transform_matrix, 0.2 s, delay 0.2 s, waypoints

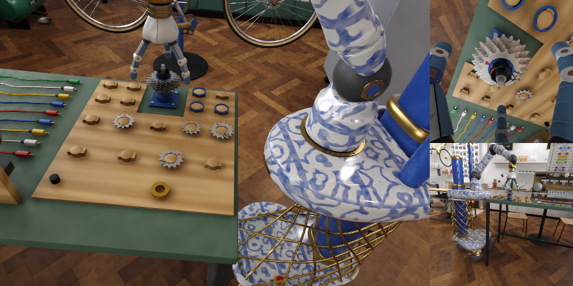R 477 -231 968, 0 0 -100, 19 98 0, 142, tips 0 -81 147, 71 41 147, -71 41 147. Base. Camera 460 484 1401, -15 -69 -71, -99 13 8
matrix: -0.982 0.188 -0.002 0.477 0.188 0.982 0.001 -0.231 0.002 0.001 -1.000 0.968; gripper: 0.142; thumb: 0.000 -0.081 0.147; index: 0.071 0.041 0.147; middle: -0.071 0.041 0.147
base: 0.000 0.000 0.000

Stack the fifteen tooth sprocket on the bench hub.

matrix: -0.982 0.188 -0.001 0.450 0.188 0.982 0.001 -0.207 0.002 0.001 -1.000 0.998; gripper: 0.116; thumb: 0.000 -0.066 0.146; index: 0.055 0.032 0.146; middle: -0.056 0.032 0.146
